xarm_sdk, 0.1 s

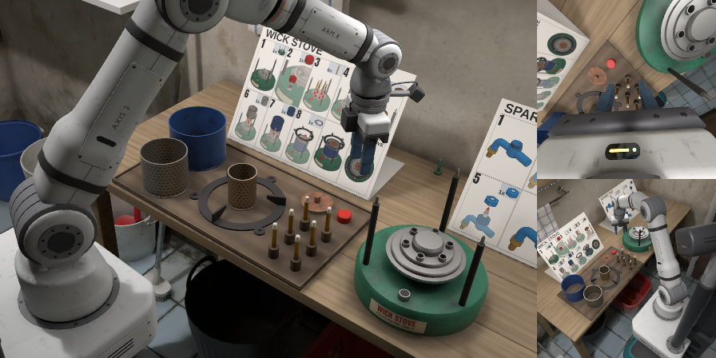R 586 -225 205, 0 0 -100, -60 -80 0, 43. Base. Camera -295 -703 884, 63 50 -60, 64 -76 4
arm.set_servo_cartesian([585.8, -225.4, 204.6, 180.0, -0.2, -36.8])
arm.set_gripper_position(331)
base.move(0.0, 0.0, 0.0)

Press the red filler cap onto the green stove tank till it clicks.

arm.set_servo_cartesian([608.3, -200.8, 162.4, 180.0, -0.2, -40.8])
base.move(-0.2, 0.0, 0.0)
